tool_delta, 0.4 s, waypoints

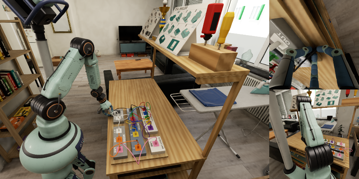R -199 732 836, 34 94 4, -56 17 81, 14, tips 0 -15 145, 15 8 145, -11 7 144. Base. Camera 1580, 0 50 87, 100 0 0

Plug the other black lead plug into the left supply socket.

R499499493500500500498t500499500i499499500m499500500
